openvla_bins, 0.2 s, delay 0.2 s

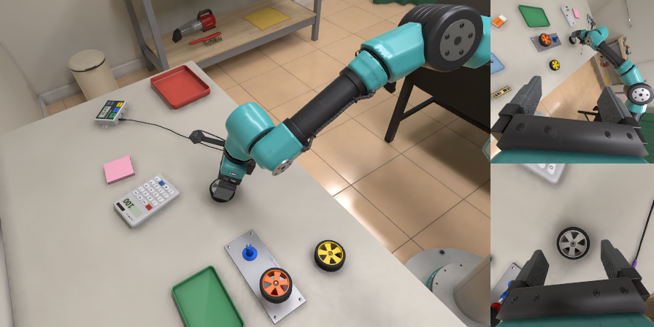R -49 37 806, -32 59 74, 11 -76 64, 88. L 327 133 325, -62 -9 78, 17 -98 2, 94. Camera 690, -8 -66 -75

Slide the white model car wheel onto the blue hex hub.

122 137 140 128 128 128 206 128 128 128 128 128 128 255
